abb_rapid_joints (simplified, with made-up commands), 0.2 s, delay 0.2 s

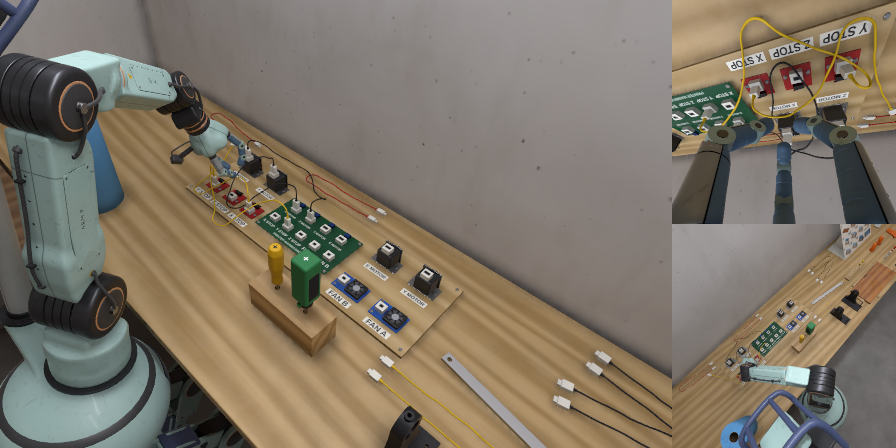R joints -30 -4 116 -33 44 5, 414 146 990, 41 -11 -91, 66 72 22, 27, tips 0 -22 147, 18 10 147, -19 11 147. Torso joints 153. Base. Camera -105 -660 1679, 55 48 -69, 68 -73 4
MoveAbsJ [-30.0,-4.2,116.1,-33.4,44.2,5.3], v10, fine, tool0;
g_MoveTo 26.9;
Set_thumb [0.0,-21.5,146.8];
Set_index [18.5,10.4,146.7];
Set_middle [-18.7,10.8,146.6];
Set_torso [152.9];
Set_base [0.0,0.0,0.0];

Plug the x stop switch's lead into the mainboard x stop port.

MoveAbsJ [-34.2,-2.6,116.0,-43.9,41.8,0.2], v300, fine, tool0;
g_MoveTo 26.4;
Set_thumb [0.0,-21.7,146.8];
Set_index [18.2,11.0,146.4];
Set_middle [-19.1,10.9,146.7];
